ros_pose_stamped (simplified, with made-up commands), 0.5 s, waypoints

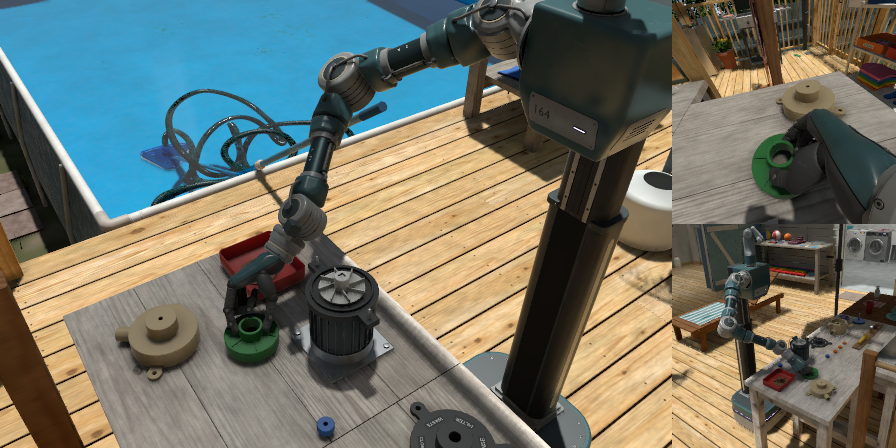R 619 -167 41, 34 59 -73, 87 -50 0, 23, tips 15 21 124, 15 73 125, 6 44 71, -10 40 63, -22 40 57. Base. Camera 907 528 856, -44 -65 -62, -82 57 0
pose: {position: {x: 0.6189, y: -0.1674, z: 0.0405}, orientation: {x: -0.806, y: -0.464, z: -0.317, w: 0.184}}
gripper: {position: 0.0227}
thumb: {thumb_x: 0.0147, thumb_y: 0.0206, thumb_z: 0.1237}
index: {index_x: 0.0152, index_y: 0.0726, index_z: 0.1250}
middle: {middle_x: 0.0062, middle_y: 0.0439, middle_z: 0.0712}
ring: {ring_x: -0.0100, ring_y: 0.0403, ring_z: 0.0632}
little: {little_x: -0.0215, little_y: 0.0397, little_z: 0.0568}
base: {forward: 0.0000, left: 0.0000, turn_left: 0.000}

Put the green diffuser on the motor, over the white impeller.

pose: {position: {x: 0.6088, y: -0.1606, z: 0.1478}, orientation: {x: -0.801, y: -0.473, z: -0.316, w: 0.187}}
gripper: {position: 0.0075}
thumb: {thumb_x: 0.0169, thumb_y: 0.0404, thumb_z: 0.1197}
index: {index_x: 0.0174, index_y: 0.0536, index_z: 0.1199}
middle: {middle_x: 0.0064, middle_y: 0.0439, middle_z: 0.0659}
ring: {ring_x: -0.0099, ring_y: 0.0408, ring_z: 0.0581}
little: {little_x: -0.0211, little_y: 0.0403, little_z: 0.0531}
base: {forward: -0.0001, left: 0.0000, turn_left: 0.000}
